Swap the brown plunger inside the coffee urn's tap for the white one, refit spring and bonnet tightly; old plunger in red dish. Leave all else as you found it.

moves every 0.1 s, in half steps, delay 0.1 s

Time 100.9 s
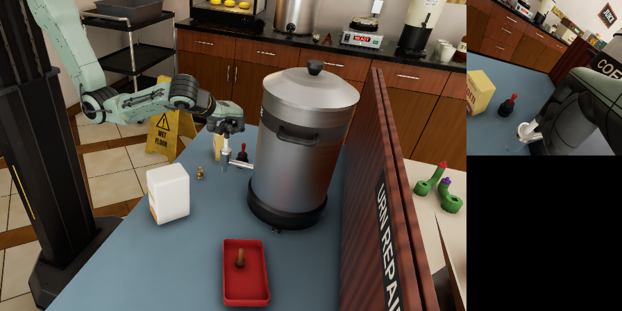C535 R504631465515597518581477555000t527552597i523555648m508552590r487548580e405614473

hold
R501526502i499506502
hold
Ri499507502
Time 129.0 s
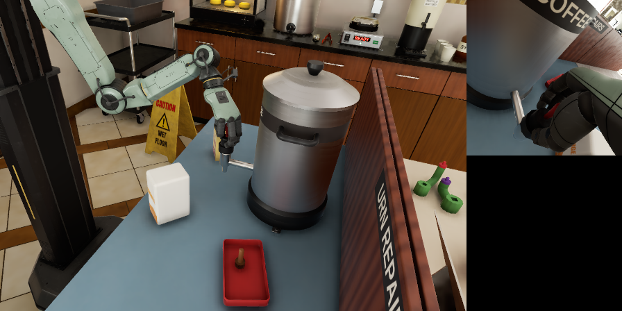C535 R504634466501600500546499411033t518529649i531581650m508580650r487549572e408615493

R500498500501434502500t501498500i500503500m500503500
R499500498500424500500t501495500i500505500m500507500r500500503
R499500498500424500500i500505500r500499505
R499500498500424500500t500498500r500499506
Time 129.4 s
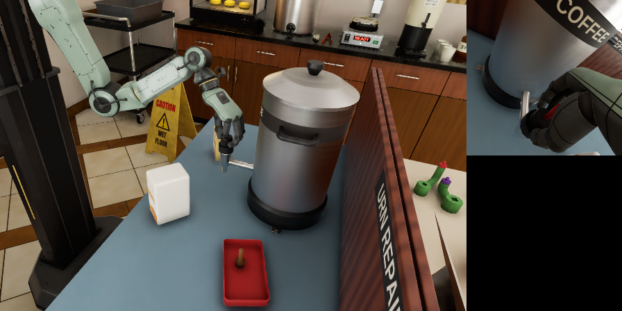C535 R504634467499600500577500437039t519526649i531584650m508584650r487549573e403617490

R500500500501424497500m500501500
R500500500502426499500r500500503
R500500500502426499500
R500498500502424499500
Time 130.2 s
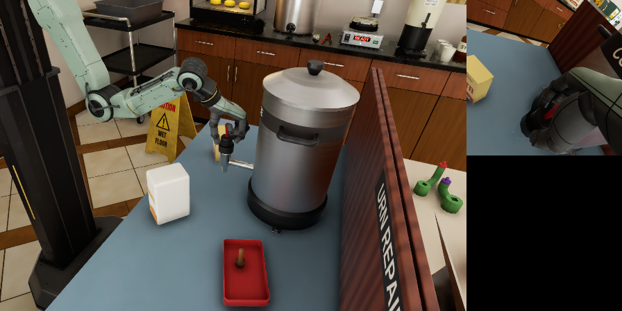C535 R504634467500600499588500547042t519526649i531586650m508587650r487548580e408614478

R500498500501464502500t500504500i500496500m500495500
R500500500501506502500t500508498i499497499m500497499r500500499
R498500501500548500500t501520495i499492498m500493497r500500497
R498500501500576500500t502525493i498490497m500491496r500500496
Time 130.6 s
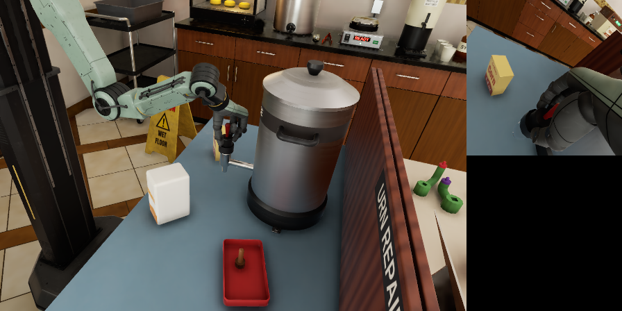C535 R504634466500600500572500570032t520530649i531581650m508581650r487548579e414611474

R501500502500582500500t503525492i498488496m500491496
R501500502499580498500i498488497r500500497
R501498502499578498500t504522493i499489497r500500497
R503498501499576498500r500500497
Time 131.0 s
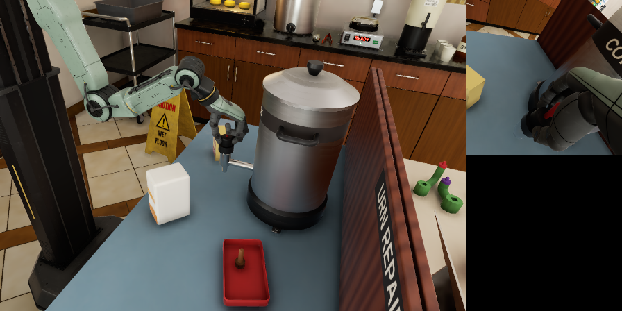C535 R503634466499600500598501518029t519533648i531581649m508581649r487548575e403616482

R503498501500576500500r500501497
R503498501500576500500m500492497r500501497
R503498501497574499500
R503498501497576499500r500501497
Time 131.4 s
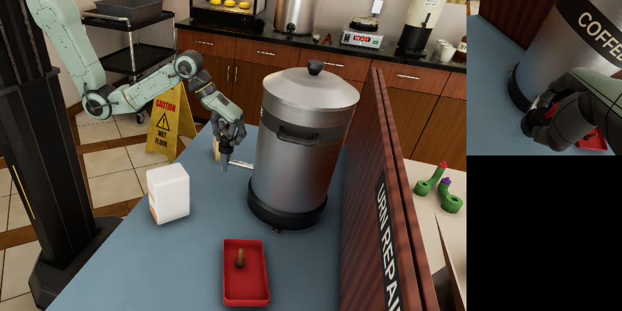C535 R503634467500600501592501461029t519532648i531580649m508580648r487549571e400618488

R503498501498578501500
R502498499500580500500
R502500499500584500500r500502499
R502498499498576501500t503514496i499493498m500495498r500501499
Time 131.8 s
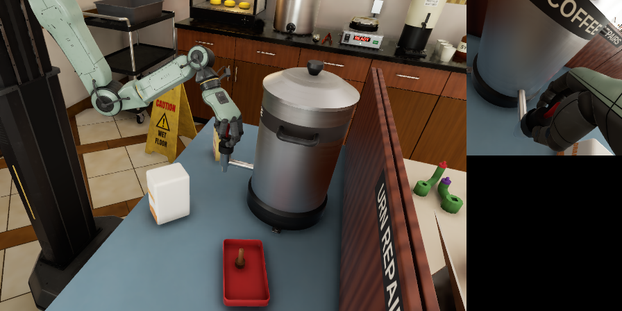C535 R503634467500600501555501417029t519532648i531580649m508580648r487550568e406616492

R502498499498544501500t501504500i500498500m500499500r500499500
Rt500499500i500501500m500501500
Rr500499501
R502500499501488502500i500502500m500501500
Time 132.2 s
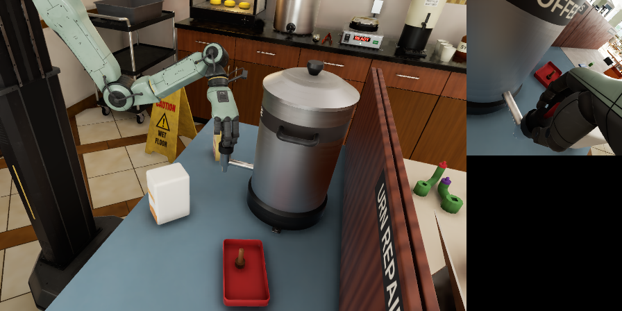C535 R504634467501600500523500403032t518530648i532581649m508581649r487550568e414613495

R502500499501456502500t500500499m500501500
R500500500500428500500t500498500i500504500m500504500
R497500499499420498500t500497500i500503500m500504500
R496498497499420498500t500498500m500502500
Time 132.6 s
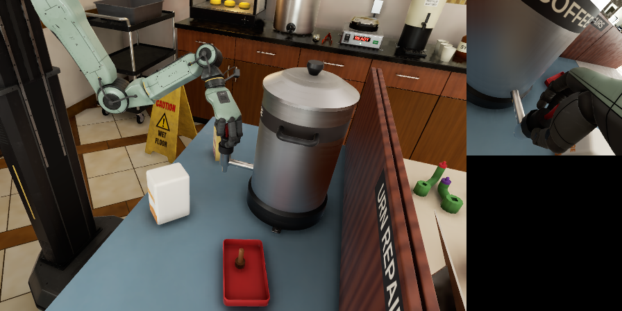C535 R504634467499600500551501414036t519528648i532583649m508583649r487550569e408615493

R499500498500422500500t500498500i500501500m500501500r500499504
R500502500500424500500i499501500m500501500r500499506
R500500500502426499500t501499501m500501501r500499507
R500498500502426499500i499501501m500501501r500499506
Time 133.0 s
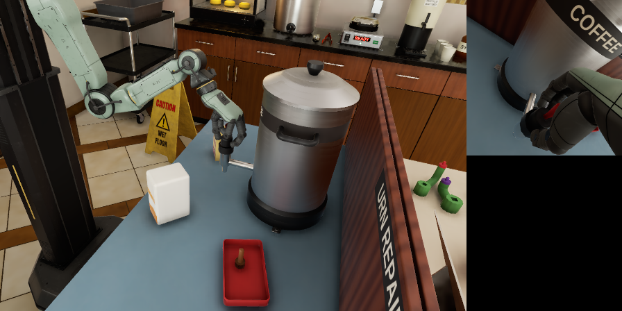C535 R504634467499600499591501458041t519526648i531586649m508586649r487549572e401618489

R500500500502426499500r500500505
R499500498502424499500t500499500i500501500r500500503
R501500497502422499500
R502500499502422499500t500503500i500496500m500498500r500500501
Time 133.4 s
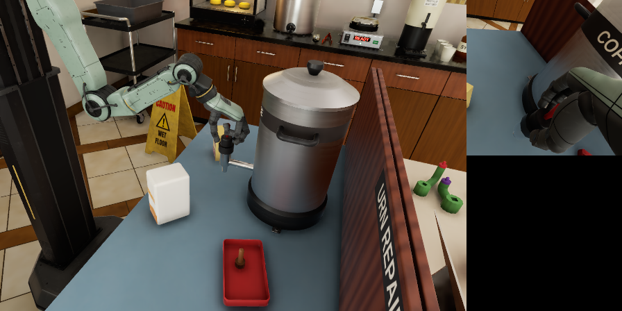C535 R504634467500600499599500514043t520525649i530587650m508587650r487549579e403617482

R500500500501420502500t500506500m500495500
R499500498501422502500i500495500
R500500500503450501500t500505500i500496500m500495500
R500500500503488501500t500504499i500497499m500499499r500500499
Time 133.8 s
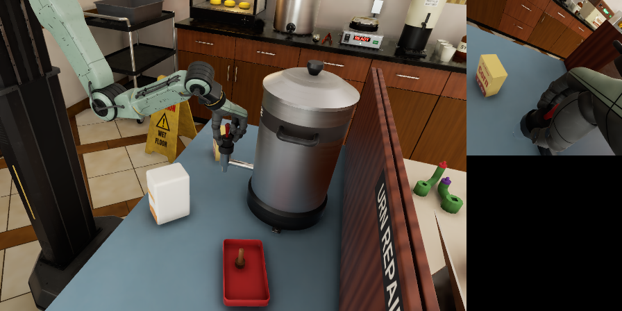C535 R504634467500600499574500567035t520529649i531583650m508583650r487549580e413611475

R498500501501532502500t501515496i499493498m500495498r500500497
R498500501500568500500t502525492i499489496m499491496r500500496
R499500503500582500500t502523493i499489497
R501498502500580500500t503525493i498488497m499490497r500500497
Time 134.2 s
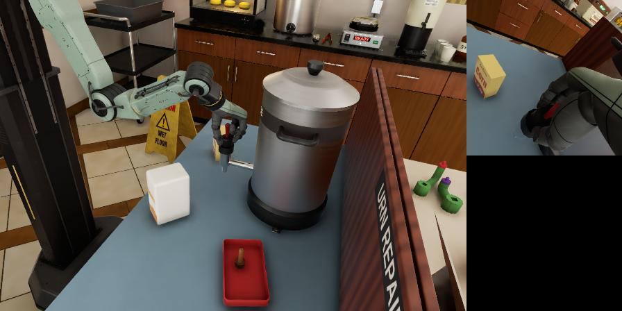C535 R504634466500600500585500553029t519532648i531581649m508581649r487549577e409613477

R503498501499578498500t504525492i498487496r500500497
R503498501497578499500t504526492i498486496m500488496r500500497
R503498501498576501500t503524493i498487497m500490497r500501497
R503500501500574500500t503523493i498488497m500491497r500501497
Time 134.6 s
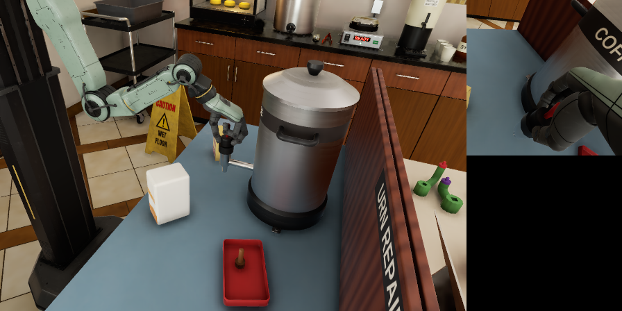C535 R504634467500600500600500495029t519532648i531580649m507580649r487549573e401618485

R502500499499576498500t503521494i499489497m500492497r500501497
R500500500498576501500t503518495i499491498m500494498r500501497
R503500501498578501500t502516496i499492498m500495498
R503500501498580501500t502515496r500501498
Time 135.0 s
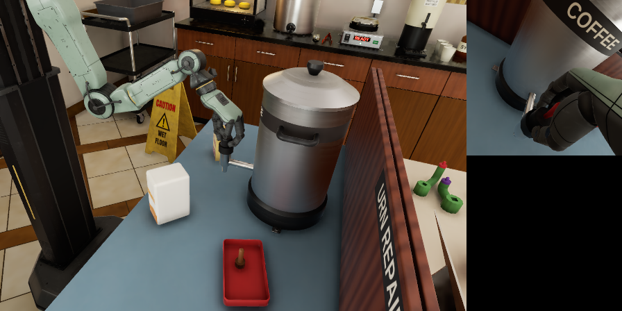C535 R504634467500600501581500442029t519532648i531580650m508580649r487550569e401618490

R502500499498580501500t502514497i499493499m500496499r500501499
R502500499500580500500
R502498499500556500500
R502500499499524503500t503513497
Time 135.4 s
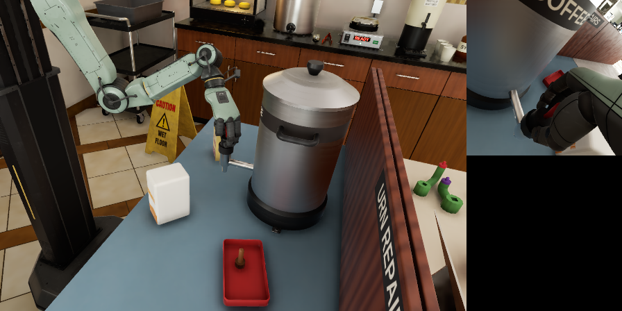C535 R504634467501600500533500406030t519531648i531580650m508580649r487551568e411614494

Rt503511498i499495499m500497499
Rt503510498
Rt502508499i499496499m500498500
Rt501504500i500498500m500499500
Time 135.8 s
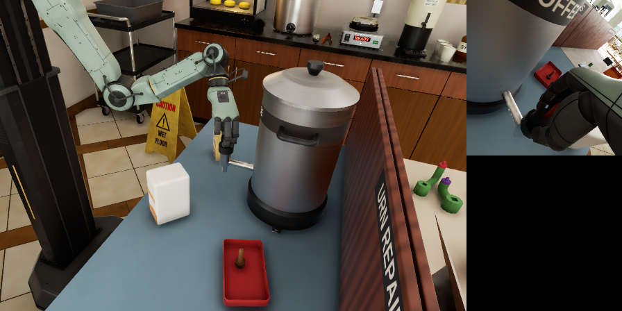C535 R504634467500600500523500403030t519531649i531580650m508580649r487551568e414613495

Rt499500500i501500500m500500499
Ri500501500m500501500
R500500500500498500500t500500499m500501500
R500500500500470500500t500500499i499501499m500501500
R500500500500436500500t500498500i500502500m500503500
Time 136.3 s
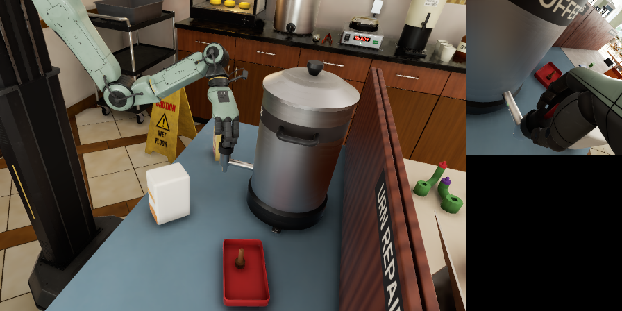C535 R504634467500600500527500404033t519529649i531581650m508582649r487551568e414613495

R497500499500420500500t500495500i500506500m500507500r500499502
R496500497502420499500t500494500r500499506
R499500498501422497500t501497500m500503500r500497508
R502500499501424497500t501500500r500498508
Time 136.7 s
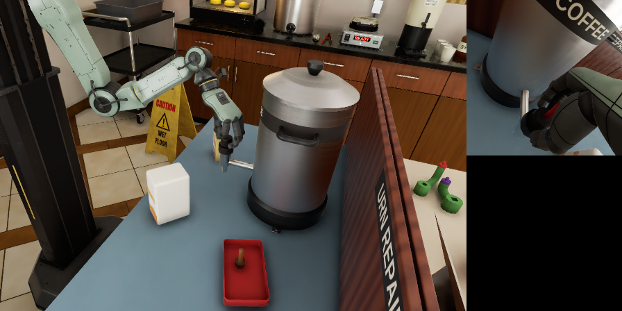C535 R504634467499600500576501435044t519524649i531587650m508588649r487550572e404617491

R500500500500424500500r500499506
R500498500500424500500
R499500498502426499500m501499501
R499500498502426499500r500500501
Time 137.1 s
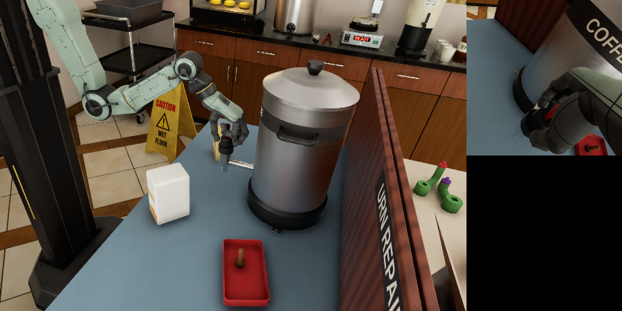C535 R504634467499600499599501487044t520525649i531587650m508588649r487548579e400618486

R502500499502424499500
R502500499503422501500t500501500i500499500m500499500
R500500500503418501500t500504500i500495500m500495500
R500500500500416500500t500505500m500494500
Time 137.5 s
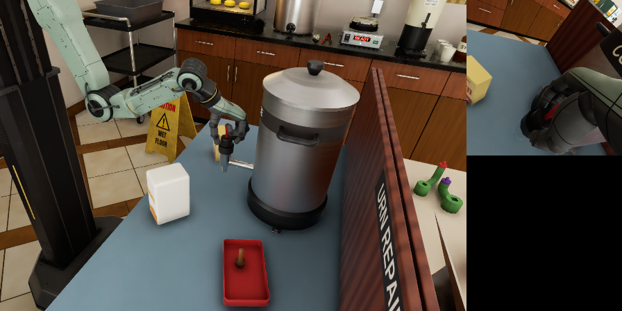C535 R504635467500600499590500545042t520525649i531587650m508587650r487548580e406615479

R499498498500438500500i500495500m500494500
R499498498503472501500t500504500i500496500
R500500500503516501500t500504499i500498499m500498499r500500499
R498500501501558502500t501516496i499492498m499492497r500500497
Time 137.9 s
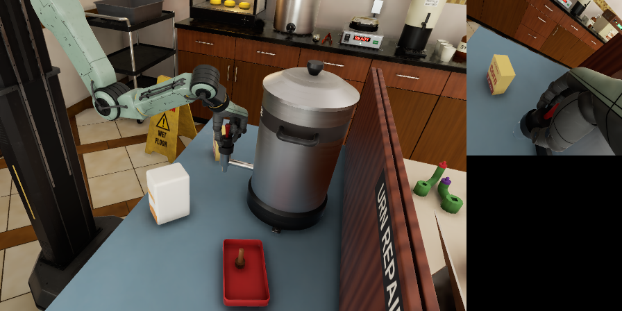C535 R504635466500600500569500572033t520529649i531581650m508581650r487548580e414610473

R498500501500578500500t502520494i499491497m499490496r500500496
R498498501500580500500t502521494i498490497m499490496
R501498502500580500500t503522494i498489497m500489496r500500497
R501498502500578500500t503523493i498488497m500488495r500500497
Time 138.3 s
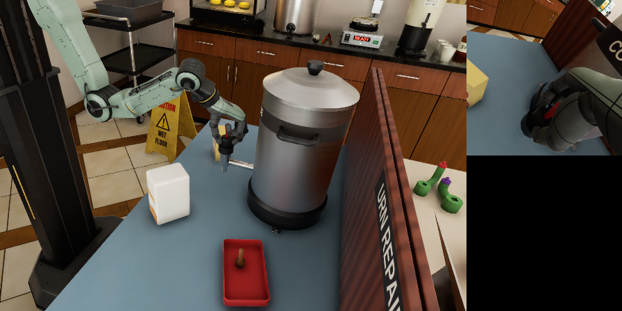C535 R504635466499600501597500524029t519532648i531580649m508580649r487548576e405616480

R500498500497576499500t503523493i499489497m500489496r500500497
R501498502497576499500t503521494i499490497m500490496r500501497
R501498502500576500500t502519495r500501497
R501498502500576500500t502518495i498491498m500491497r500501497
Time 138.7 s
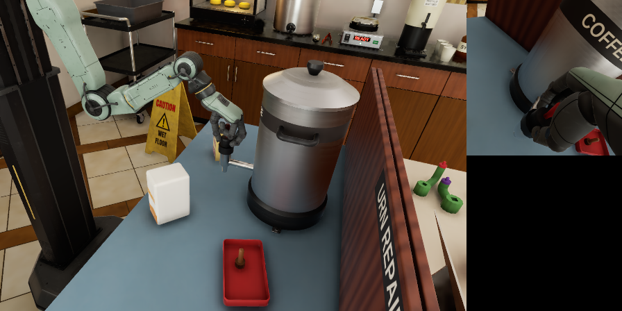C535 R504635467500600500594500466029t519532648i531580649m508580649r487549572e400618487

R501498502498576501500t502517496m500492497r500501497
R501498502498578501500t502516496i499492498
R502500499498582501500r500501498
R502500499498584501500t502515496i499493498m500493497r500502499
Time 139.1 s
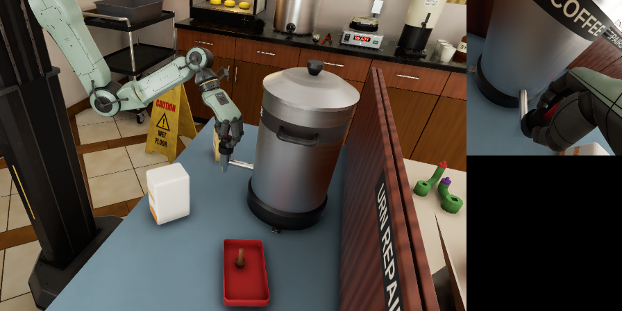C535 R504635467500600501559500419029t519531648i531580650m508580649r487550568e404617492

R502498499498570501500t501508498i499496499m500496499r500501500
R502498499498536501500t500501500i499500500m500499500r500499501
Rt501500500i500501500m500501500
R500498500t501500500
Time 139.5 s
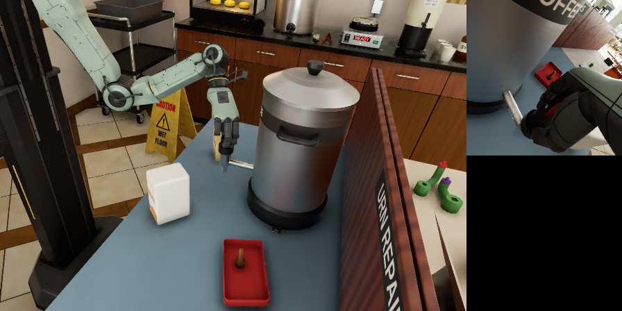C535 R504635467500600500523500403032t519529648i531580649m508580650r487551568e414613495

R500500500501482502500i500502500m500501500
R501500502501448502500t500500499m500501500
R500500500500426500500t500496500i500505500m500505500
R499500498499420498500t500495500m500507500r500499505
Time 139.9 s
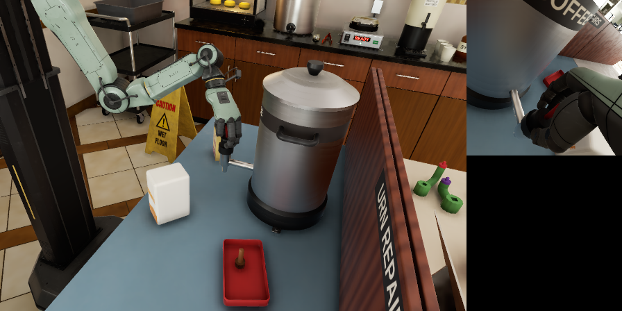C535 R504635467499600500547500412035t519529648i531583650m508582650r487550569e410614494

R497500499502420499500r500499506
R498500501502424499500t500499500m500502500r500498507
R500500500502426499500r500499506
R502500499502426499500i500501500
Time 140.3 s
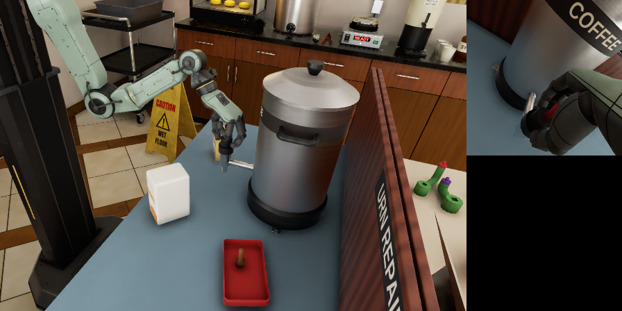C535 R504635467499600500589501454044t519525648i531587650m508588650r487548576e401618489

R499500498502426499500r500500503
R499500498502424499500
R499500498500424500500
R500500500500424500500
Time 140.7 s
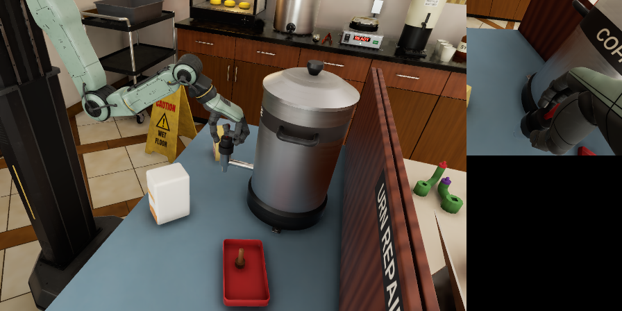C535 R504635467500600499599500510044t519525648i531588650m508588650r487548579e401617484

R500500500503422501500t500502500i500498500m500497500
R500500500503418501500t500504500i500496500m500495500
R501500497501426502500m500495500
R501500497501458502500i500496500m500495500
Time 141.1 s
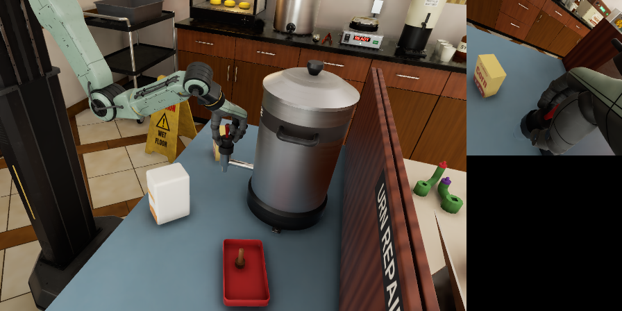C535 R504635467501600499576500565038t520527648i531585650m508584650r487548580e410613476

R500500500501496502500t500503500i500496500
R496500502501542502500
R496500502500574500500t500498500i500501500
R498500501500582500500t502513498i499495499m499493498r500501498
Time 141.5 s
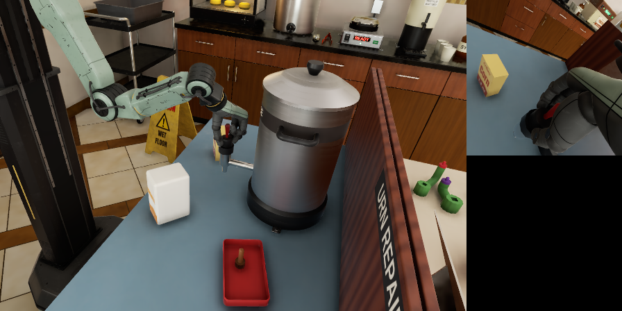C535 R504635466500600500582501557033t519529648i531582650m508581650r487548580e412612475

R498500501500580500500t504528492i498487497m499486495r500500496
R500500500499578498500t504538486i498481494m499480491
R500500500499578498500t503534488i498483495m499482492r500500496
R501500502500578500500t503532489m500482493r500500497
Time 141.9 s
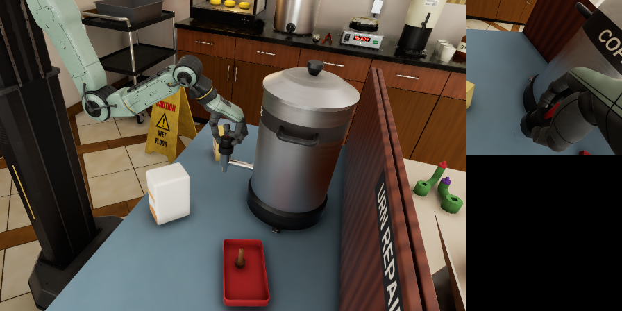C535 R504635467500600500600500501029t520532648i531580649m508580649r487548576e402617483

R503500501500576500500t502528491i498485496m500484494r500500497
R500500500498576501500t502523493i498488497m500487496r500501497
R500500500498576501500t502519495i499491498m499489497r500501497
R501502502498578501500t501514496i499493498m499491497r500501497
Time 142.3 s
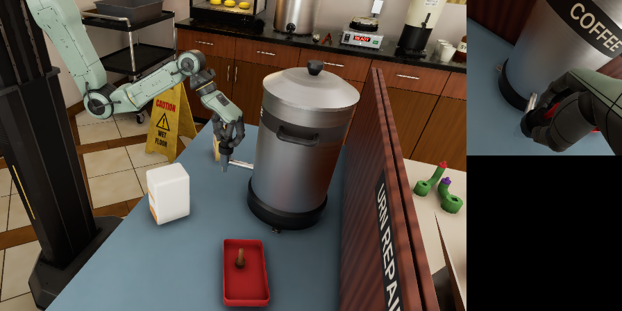C535 R504635467500600501584501445030t519531648i531580650m508580650r487549572e400618489

R500502500498580501500t501510498i499495499m500493498r500501497
R502502499498582501500t500508498i499496499m500494498
R500500500498578501500t500512498i499494499m500493498r500501498
R500500500498548501500t501515497m500492497r500502499
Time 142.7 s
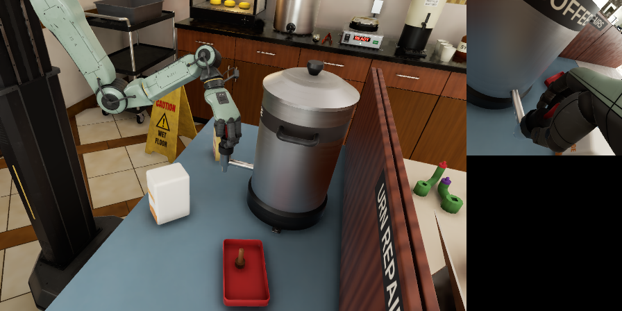C535 R504635467500600500537500407031t519530648i531580650m508580650r487550568e409615493

R500500500500516500500t501517496i499492498m500491497
R500500500i499493498
Rt502515496i499494498
Rt501511498i499496499m500494498
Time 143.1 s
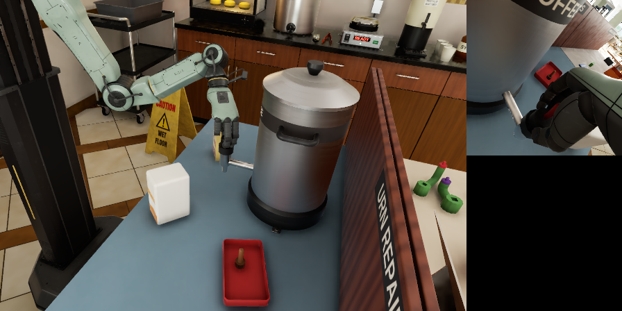C535 R504635467501600500523500403030t519530648i531580650m508580650r487552567e414613495

Rt500504500i500498500m500498500
R500500500501502502500t500499500i500500501m500501500
R500500500501500502500i500501500
R500502500500492500500t500499500
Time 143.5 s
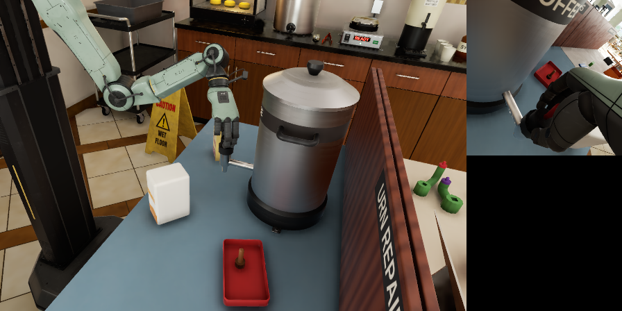C535 R504635467500600500523500403033t519528649i531581650m509581650r487552567e414613494

R500502500500462500500i500501500m500501500
R500500500500432500500t500497500i500503500m500503500
R497500499499420498500t500496500i500506500m500508500r500498503
R497498499501420497500t501497500i500505500m500506500r500497507
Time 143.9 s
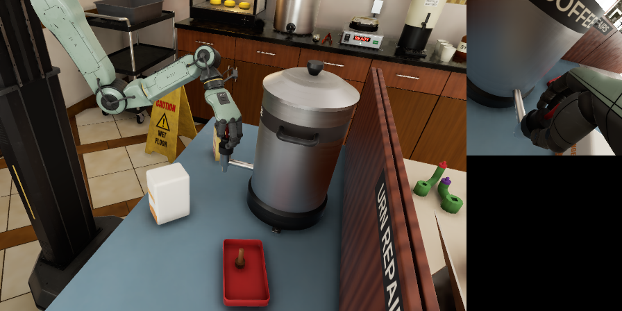C535 R504635467499600500555501417038t519526649i531583650m509583650r487552568e409615493

R500500500502422499500t501499500m500503500r500497508
R502500499500424500500r500499507
R502500499499426498500r500500505
R499498498501428497500
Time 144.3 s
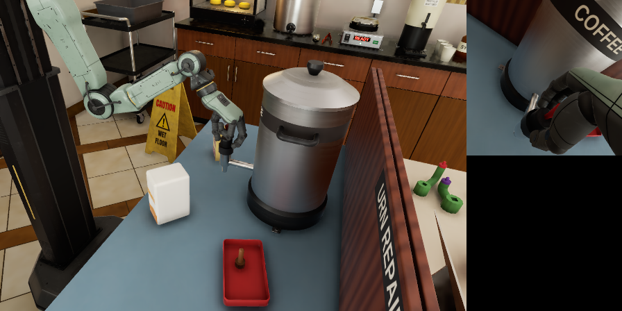C535 R504635467499600499593501462044t519525649i531587650m509588650r487549577e401618489

R497498499502428499500r500500502
R499500498502428499500
R502500499502424499500
R502500499501422502500t500501500i500498500m500498500
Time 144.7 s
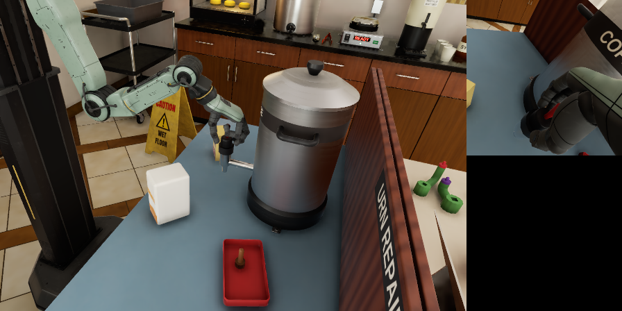C535 R504635467500600499599500517044t519525649i531587650m509588650r487549579e402617483

R502500499501420502500t500505500i500495500m500494500
R499500498503416501500i500494500
R499498498502436499500t500504500i500495500m500494500
R499498498502472499500t499500500
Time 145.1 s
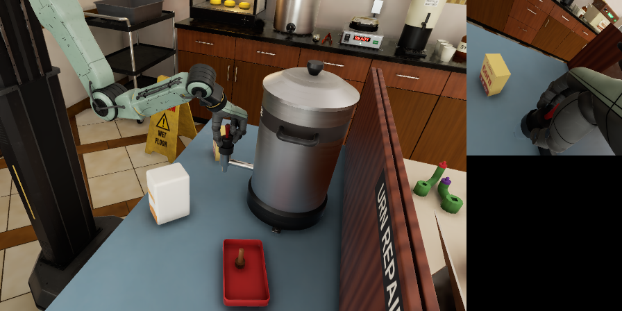C535 R504635467500600499571500570035t520528649i531582650m509583650r487549579e412612475

R498500501501516502500t501510498i499495499m499495498r500500499
R498500501501558502500t502523494i498488497m499489496r500500496
R498500501500580500500t503529491i498486495m499487494
R498498501500582500500t503525492i498487496m500489495r500500496
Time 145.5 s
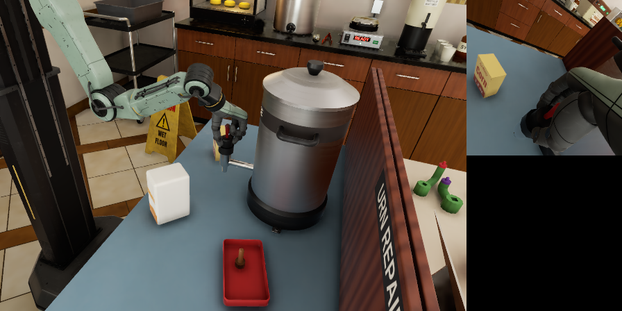C535 R504635466500600500585500553030t519531648i531580650m508580650r487549577e410613476

R501498502500580500500t503523494m500488496r500500497
R501498502500578500500t503521494m500489496r500500497
R501498502497574499500t503521495i499488497r500501497
R501498502497574499500t502517496i499490498m500491497r500501497
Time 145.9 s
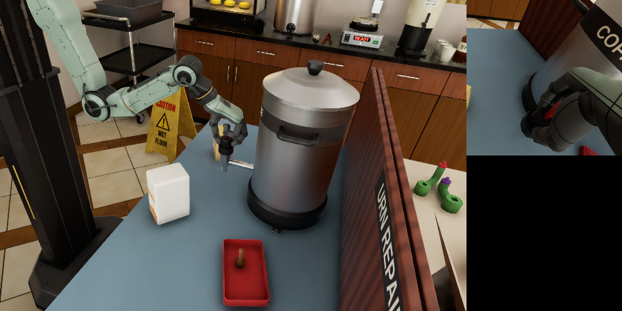C535 R504635466499600501600501496030t519531648i530580650m508580649r487549573e401617484

R500498500499574498500t502516496i499491498m500492497r500501497
R500498500500572500500t502514497i499492498m499494498r500501497
R501500502498574501500t502512497i499493498
R501500502498578501500t502511498m500495499r500501498
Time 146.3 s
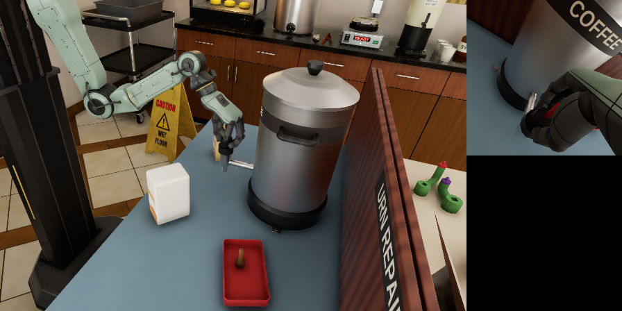C535 R504635466500600501583501444030t519530648i531580650m508580650r487550569e400618489

R501498502500582500500i499494499
R501500502500584500500t502512497i499493498m500494498
R501500502498576501500t501508499i499495499m500496499
R501498502498544501500t500502500i500499500m500499500
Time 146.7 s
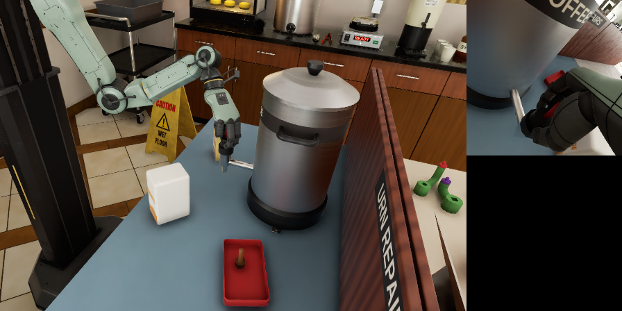C535 R504635467501600501535500406031t519530648i531580650m508580650r487551567e409615493

Rt500499500i500501500m500501500
hold
R500500500501488502500t501499500i500501500m500501500
R502500499501456502500i500501500m500501500
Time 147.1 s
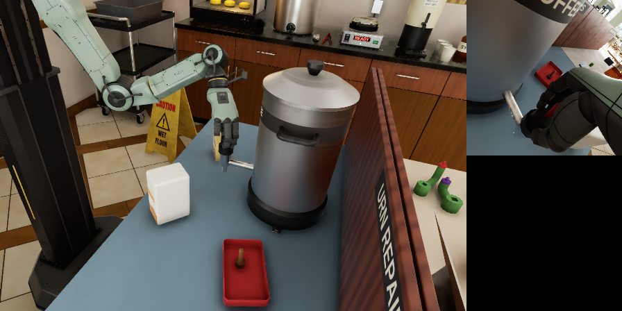C535 R504635467500600500524500403034t519529649i531582650m508581650r487551567e414613495

R500500500500428500500t500496500i500504500m500504500
R497500499499420498500t500496500i500505500m500507500r500498505
R497498499499420498500m500505500r500499506
R499500498500422500500t501499500r500499506
